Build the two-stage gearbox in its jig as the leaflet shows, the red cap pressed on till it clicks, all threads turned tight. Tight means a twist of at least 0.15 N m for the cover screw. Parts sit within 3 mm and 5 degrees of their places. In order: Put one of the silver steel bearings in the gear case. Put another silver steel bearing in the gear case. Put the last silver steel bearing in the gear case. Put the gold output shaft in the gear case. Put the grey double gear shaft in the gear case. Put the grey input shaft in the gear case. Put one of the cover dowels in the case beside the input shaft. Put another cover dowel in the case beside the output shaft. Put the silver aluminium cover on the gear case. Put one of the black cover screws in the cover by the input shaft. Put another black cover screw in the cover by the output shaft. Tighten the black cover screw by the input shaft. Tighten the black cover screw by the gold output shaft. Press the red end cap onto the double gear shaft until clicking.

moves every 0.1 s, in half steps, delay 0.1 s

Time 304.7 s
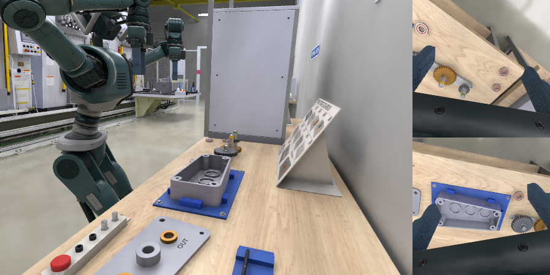C514 R445501451499600500487500599110e392465403 L464506532500600500487499599110e448465604

hold
B501499498
B502495494
B504489489
B506484483
B508479478
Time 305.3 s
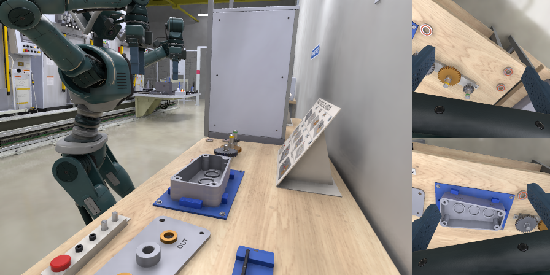C514 R445501445499600500491500600110e390465398 L466506525500600500490500599110e453465597

B509475473
B511472469
B512469466
B512466463
B513464461
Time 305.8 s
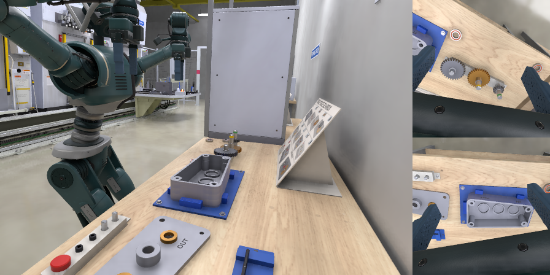C514 R442501422499600500503500600110e381466382 L473506499500600500502500600110e468465572

B513464461
B513464461
B513465462
B513467464
B512469466
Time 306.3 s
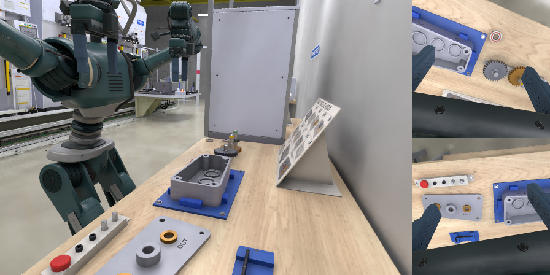C514 R434501393499600500518500598110e369466363 L476506465500600501517499599110e483465538

B510472469
B509476474
B507480479
B506484483
B504489488
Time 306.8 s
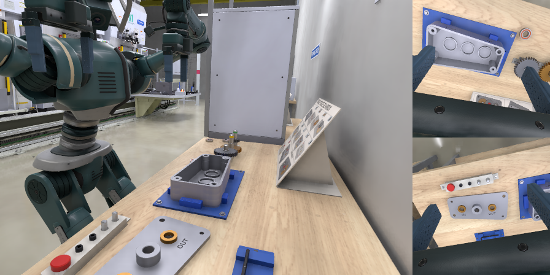C514 R427501376499600501527500596110e359466353 L476506443500600501526499596110e489465516

B502495494
hold
hold
hold
hold
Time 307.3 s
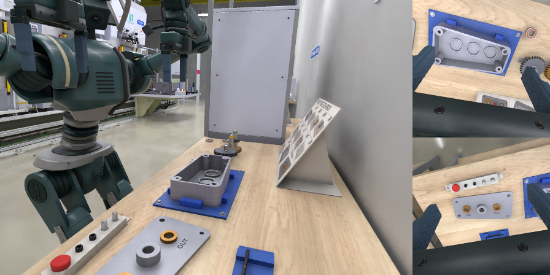C514 R426501375499600500528500596110e358465352 L475506442500600501527500596110e490465514

hold
hold
R500502500500500500460 L501502504500500500460
R505518497500500500460 L508508517500498500460
R511538494500500500460 L515516535500496500460
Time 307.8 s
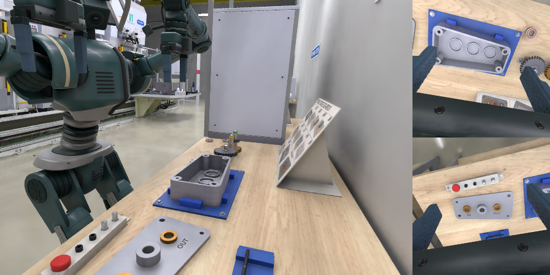C514 R426503374499600501528500596100e358466351 L476507443500600501527500596098e490466515

R518562488500500500460 L524526558500494500462
R523580483500500500460e514538476 L531534577500490500500
R523590481500500500460e515538478 L535538588500490500500
R525594481498500500460e517538478 L537540592500490500500
R525594481498500500461e519536481 L537540592502490500500
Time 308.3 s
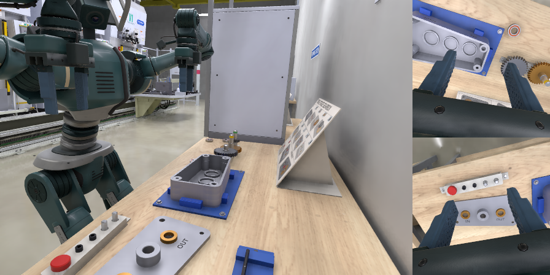C514 R432525370499600501528500596055e362476345 L484516464500600500519500598060e493473538

R525596481e523536481 L537540592502490500500
R527596484 L537540590500490500500
R530592488 L535540588500490500500
R529574498e534620477 L530534573502490500500e470522568
R527556506500502498500e538656487 L524526558502492500500e474516553
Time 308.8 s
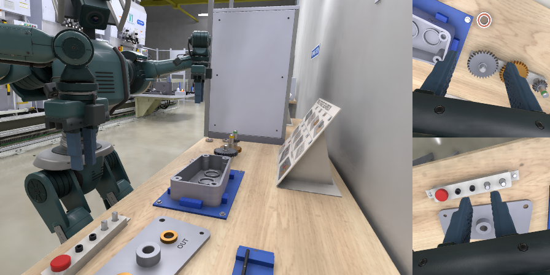C514 R440550367499600500527500596025e371496339 L494527488499600500509500600060e486483562

R529548512e544638502 L521520552502494498500
R537550522 L525526562500494498500
R542564529e555588514 L531536579500492500500
R537564526498500500500e541556510 L535540588500490500500
R520552515e517526507 L537540590500490500500
